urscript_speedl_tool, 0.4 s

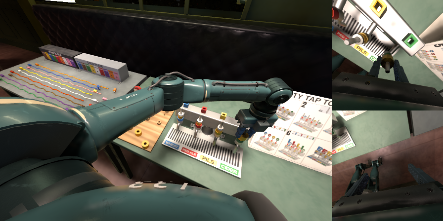R 460 203 -35, 0 100 0, 85 0 -52, 110. L 305 436 304, 0 100 0, 100 0 4, 33. Base. Head 32 45. Camera 586, 0 71 71, 100 0 0

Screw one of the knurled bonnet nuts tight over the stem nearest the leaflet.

speedl(in_tool([0.000, 0.000, 0.000, 0.00, 0.00, 0.00]), a=5) # right
rq_move(0) # right
speedl(in_tool([-0.001, 0.000, 0.004, 0.00, 0.00, -0.01]), a=5) # left
rq_move(145) # left
set_base([0.000, 0.000, 0.000])
set_head([0.00, 0.00])
